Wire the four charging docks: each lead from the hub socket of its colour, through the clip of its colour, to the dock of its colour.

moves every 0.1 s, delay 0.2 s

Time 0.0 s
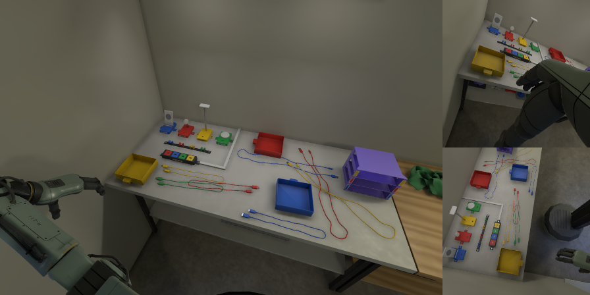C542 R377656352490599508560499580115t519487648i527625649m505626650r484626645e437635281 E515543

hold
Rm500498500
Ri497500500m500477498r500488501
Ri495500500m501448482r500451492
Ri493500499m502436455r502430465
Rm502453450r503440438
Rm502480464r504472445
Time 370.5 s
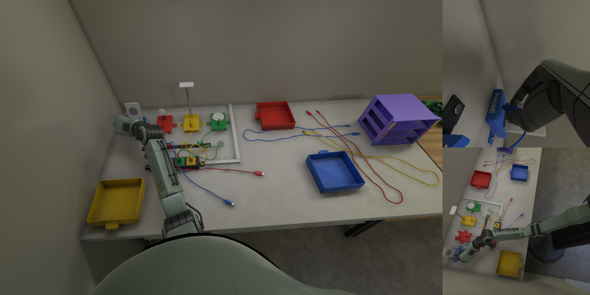C551 R401669414489564576402480503002t519540648i522569650m508553578r487550570e474651297 E483551

hold
R500500501
hold
hold
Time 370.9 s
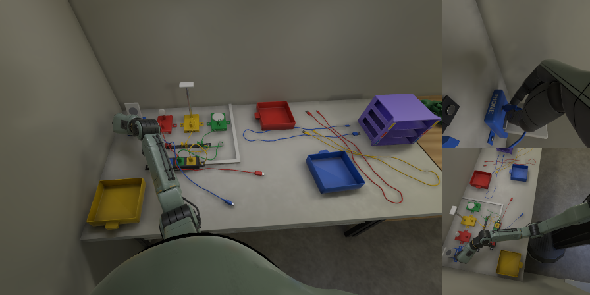C551 R401669414491567574401484502002t518540648i522569650m508553578r487550570e473650299 E483551

hold
hold
hold
hold
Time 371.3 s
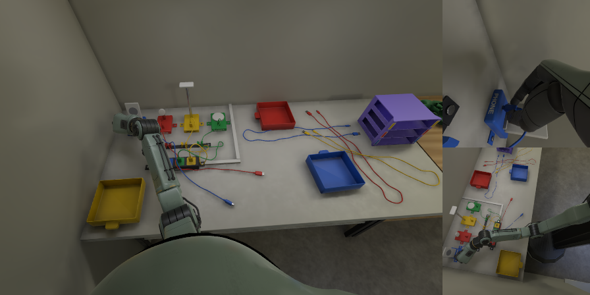C551 R401669414491567574401484502002t518540648i522569650m508553578r487550570e473650299 E483551

hold
hold
hold
hold
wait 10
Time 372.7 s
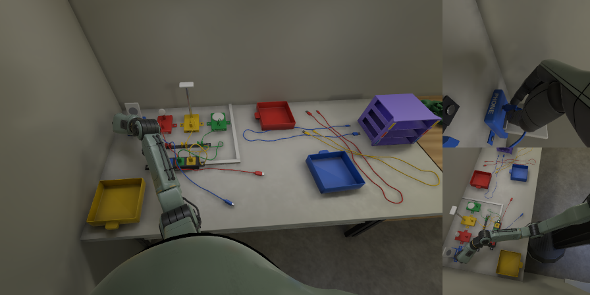C551 R401669414491567574401484502002t518540648i522569650m508553578r487550570e473650299 E483551

hold
hold
hold
hold
Rt502505499i500495498
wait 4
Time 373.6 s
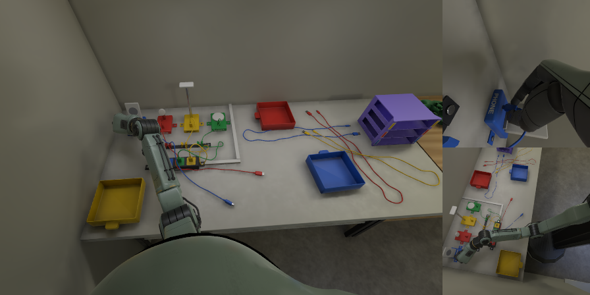C551 R401669414491567574401484502002t519540648i522569650m508553578r487550570e473650299 E483551

hold
hold
hold
hold
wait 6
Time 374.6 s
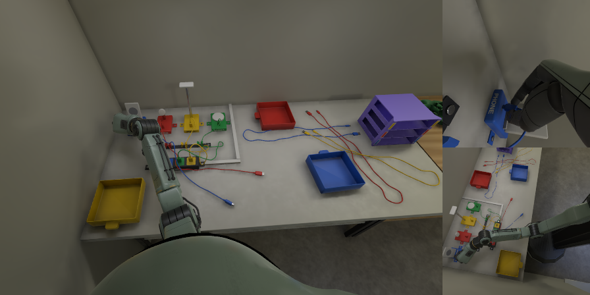C551 R401669414491567574401484502002t519540648i522569650m508553578r487550570e473650299 E483551

hold
hold
Ri501494498
Rt501506498
Rm500501499r500501499
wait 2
R501500501500499499500
R501501501500498498500
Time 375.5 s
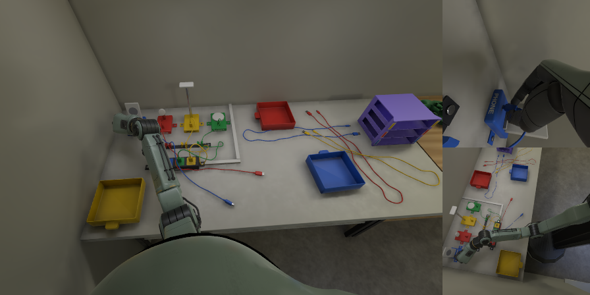C551 R401669414491567574401484502002t519540648i522569650m509554577r487551569e473650299 E483551

R500501501500497498500
R499501500500497498500
R499501500500500499500
R499501500500502500500
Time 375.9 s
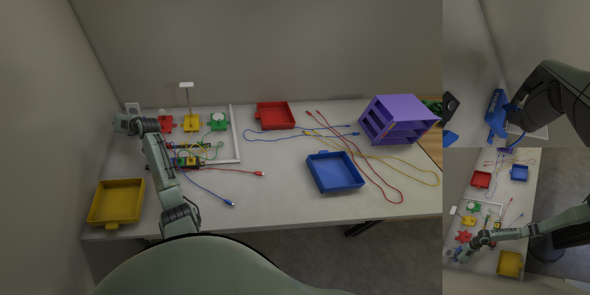C551 R401669415490567574401486499002t519540648i522569650m509554577r487551569e473649300 E483551

Rt502508498i501493498m500500499
Rt502509498i501491498r500500499
Rt502511497i501490497
Rt502512497i502488496m500500499
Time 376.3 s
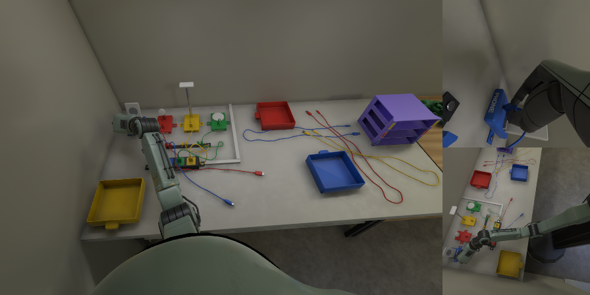C551 R401670415491567574401487500002t518540648i522569650m509554577r487551569e473649300 E483551

Rt503513496i503486495
Rt503514496
R500501500500499499500i502486495
hold
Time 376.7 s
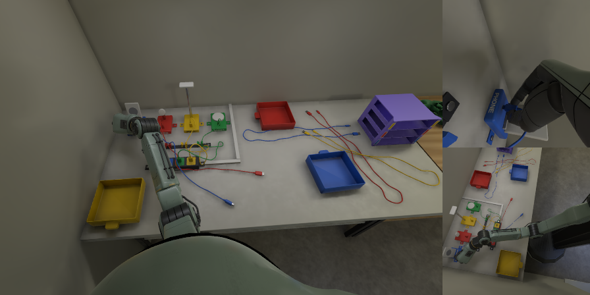C551 R401669415491567574401486500001t518541648i522568650m509554576r487551568e473649300 E483551

R500501501500498498500
R501500501500497497500
R501500501500498497500
R501500501500498498500t503509498i502491497
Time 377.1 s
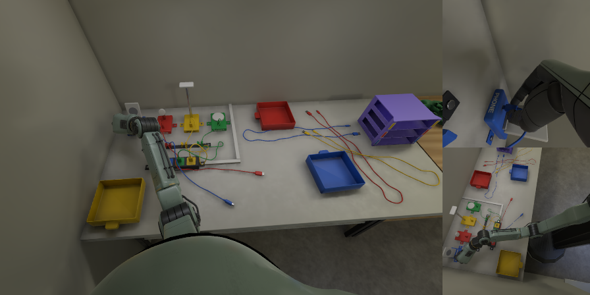C551 R401669414491567574401489498001t518541648i522568650m509554576r487551568e472649301 E483551

R500500501500498498500t502505499i501495498
R500501501
Rm500500501
R500502500500501501500t502507498i501493498
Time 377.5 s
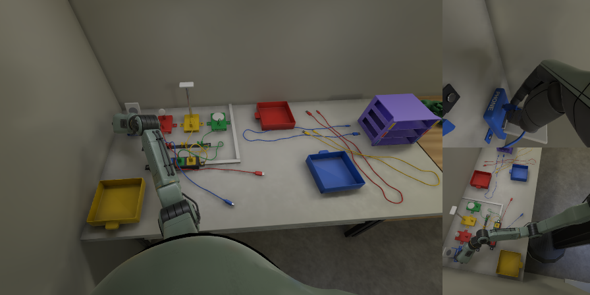C551 R401669415491567574400492495002t519540648i522569650m509554576r487551568e472648302 E483551

Rt502508498i501492498
R500502500499500501500t502510497i501490497m500500499
R500502500499499501500t502511497i502488496
R500503500500500501500t502512497i502487496
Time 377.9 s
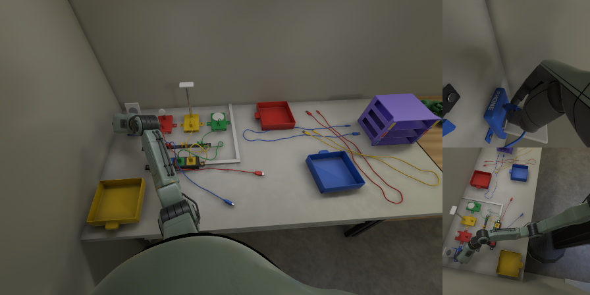C551 R401669415491567574401491495002t519541648i522569650m509554577r487551568e472648302 E483551

R499503500500501501500t503514496i503486495
hold
hold
hold
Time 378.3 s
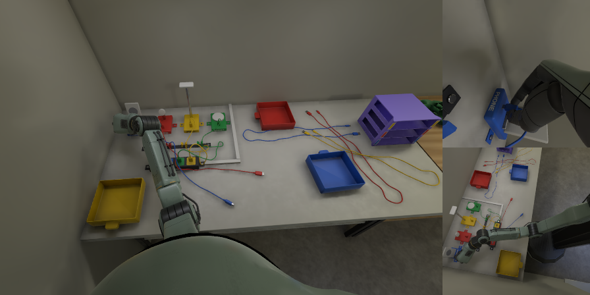C551 R401670415490567573401489496001t518542648i522569650m509554576r487551568e472648301 E483551

R500502502493499498500
R500500503487499495500
R500500504484501495500
R500500503484503496500
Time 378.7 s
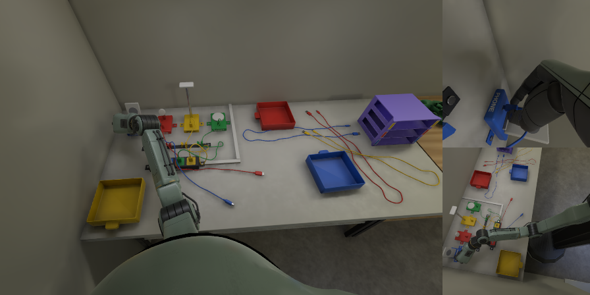C551 R401670415491572569400491496001t518542648i523569650m509554576r487551568e471644306 E483551

R500500503484500497500
R501500503484497499500
R501501503484499499500
R500500503485503498500
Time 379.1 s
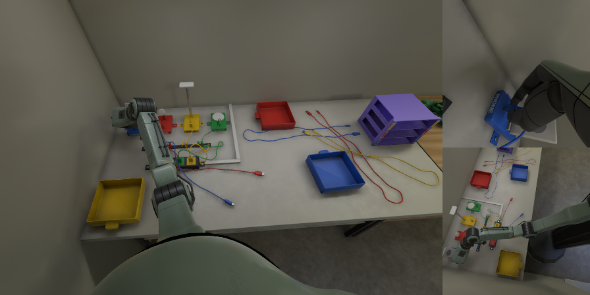C551 R401669416495586550400496497001t518542648i523569650m509554576r487551568e468633317 E483551

R500501502485501499500
R500501503486498501500
R501500503490499501500
R501501500496503499500
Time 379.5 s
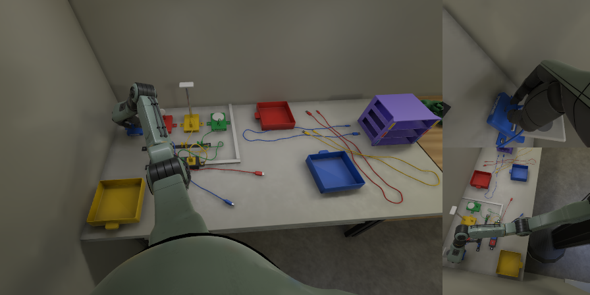C551 R401670416497596529400497499001t518542648i523569650m509554576r487551568e466619327 E483551

Rt505513496i501486495
R499502499500498503500
R500502501500497504500
R501501502500501501500t501513496i502485495
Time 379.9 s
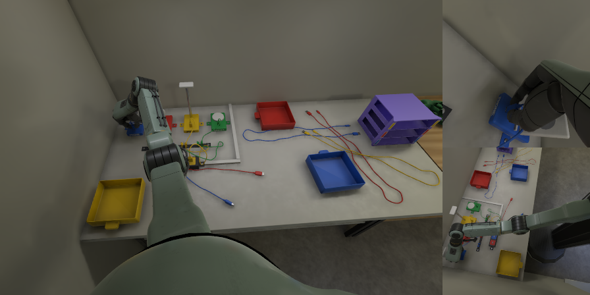C551 R401670416497597523400497500001t519541648i522569650m509554576r487551568e466617328 E483551

hold
R499502499500501500500
hold
hold
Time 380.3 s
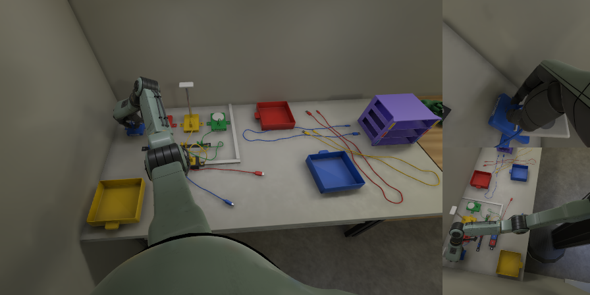C551 R401670416495597523400495500001t519541648i522569650m509554575r487551568e466617328 E483551

hold
hold
hold
hold
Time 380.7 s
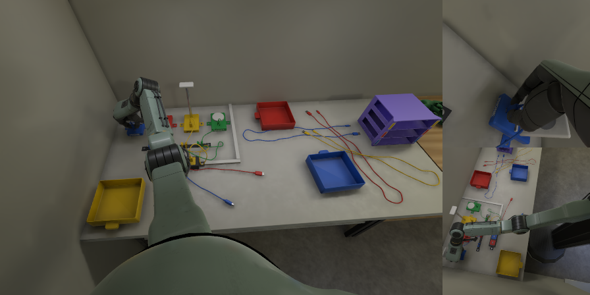C551 R401670416495597523400495500001t518542648i522569650m509554575r487551568e466617328 E483551

hold
hold
hold
hold
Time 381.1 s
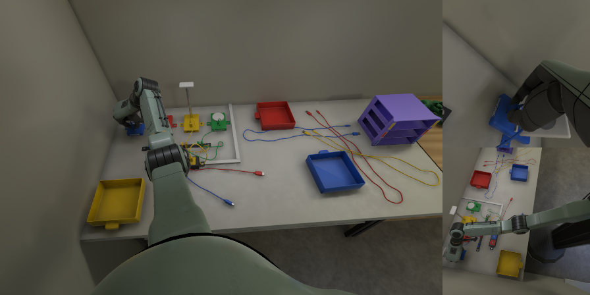C551 R401670416495597523400495500001t518542648i522569650m509554575r487551568e466617328 E483551

hold
hold
hold
hold
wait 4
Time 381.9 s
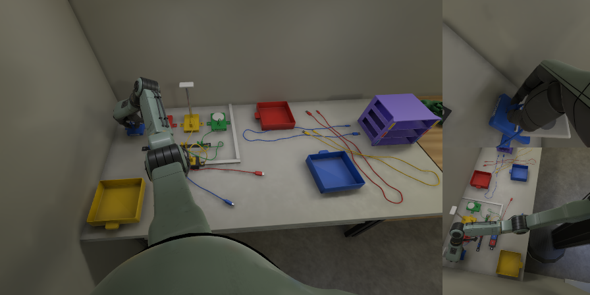C551 R401670416495597523400495500001t518541648i522569650m509554575r487551568e466617328 E483551

hold
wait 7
Rt504513496
hold
hold
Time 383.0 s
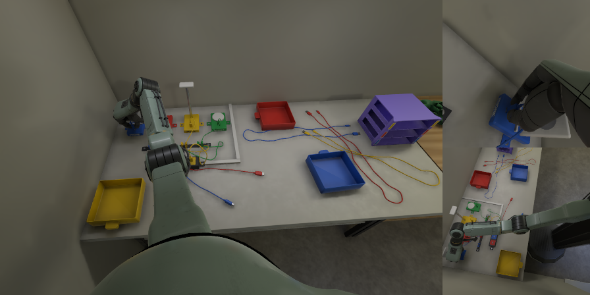C551 R401670416495597523400495500001t518541648i522569650m509554575r487551568e466617328 E483551

hold
hold
hold
hold
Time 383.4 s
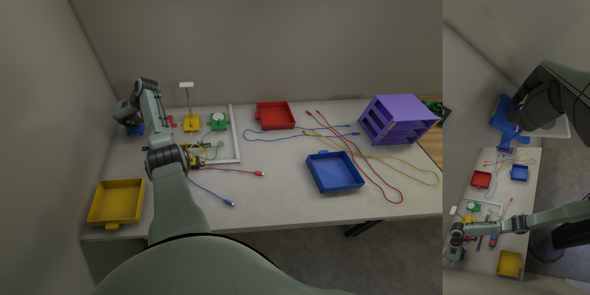C551 R401670416495597523400495500001t520541648i522569650m509554575r487551568e466617328 E483551

hold
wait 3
Rt501514496
hold
hold
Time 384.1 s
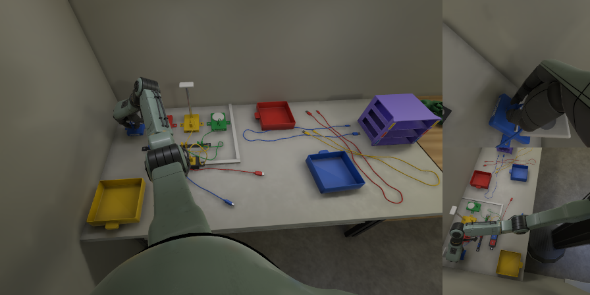C551 R401670416495597523400495500001t520541648i522569650m509554575r487551568e466617328 E483551

hold
hold
hold
hold
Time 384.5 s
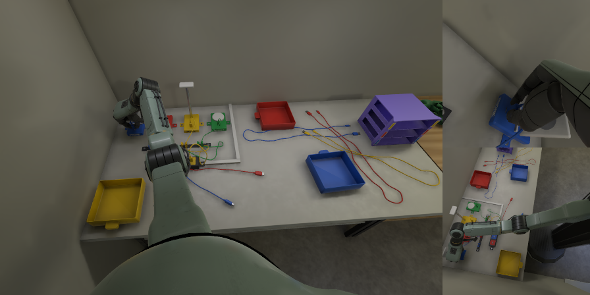C551 R401670416495597523400495500001t519541648i522568650m509554575r487551568e466617328 E483551

hold
hold
R500501501500499501500
R499501501500500501500
R499501500500502501500
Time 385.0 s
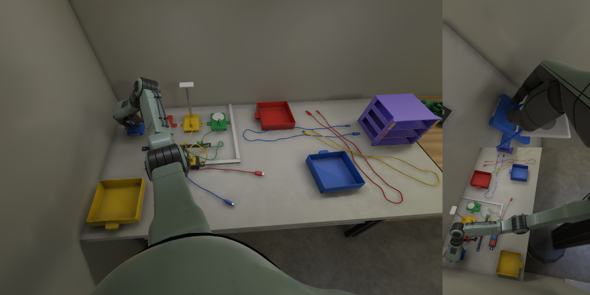C551 R401670416494597523400494500001t519541648i522568650m509554575r487551568e466617328 E483551

R499501500501501501500
R500501500501498501500
R500501501500500502500
R500501501500502502500
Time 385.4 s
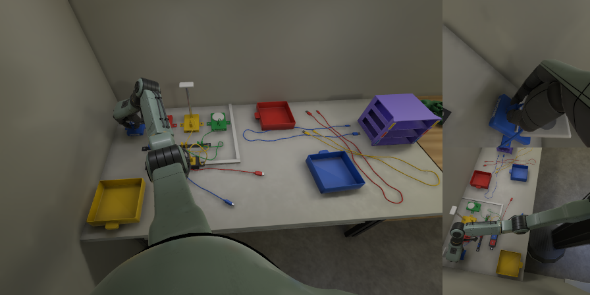C551 R401670416493597523400493500001t519541648i522568650m509554575r487551568e466618328 E483551

R500501500500500501500
R500501500500498501500
R500502501501500501500
R500502501501503501500
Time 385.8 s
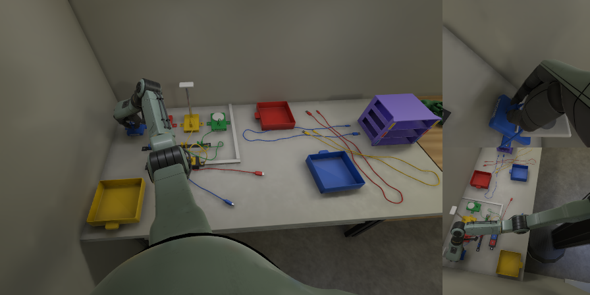C551 R401670416491597522400491500001t519541648i522568650m509554575r487551568e467618328 E483551

R500502500500501501500
R500502500500497501500
R500503501500499500500
R500503501500502500500
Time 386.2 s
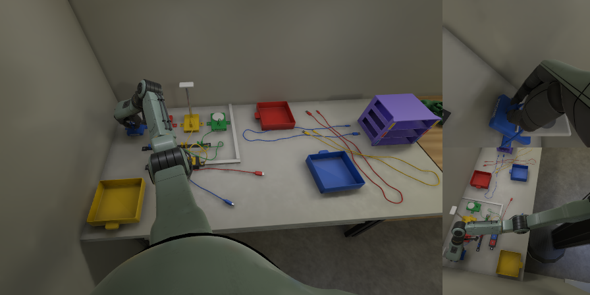C551 R401670416490597523401489501001t518541648i522568650m509554575r487551568e468619328 E483551

R500503500500502500500
hold
hold
hold
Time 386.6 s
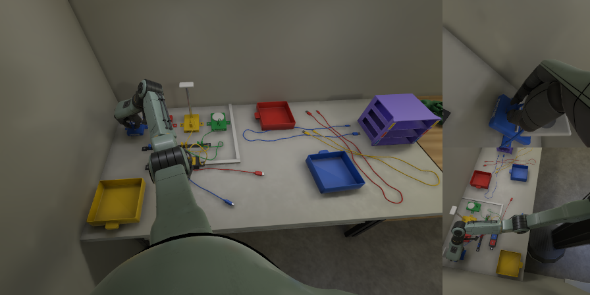C551 R401670416490597523401489502001t518541648i522568650m509554575r487551568e467619327 E483551

hold
hold
hold
hold
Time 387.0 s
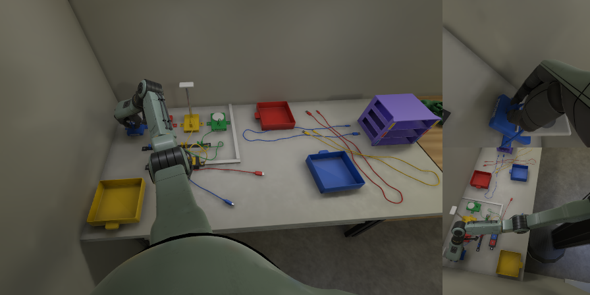C551 R401670416490597523401489502001t518541648i522568650m509554575r487551568e467619327 E483551

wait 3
R500502500
R500501500
R500500501500499501500
R500500501500498502500
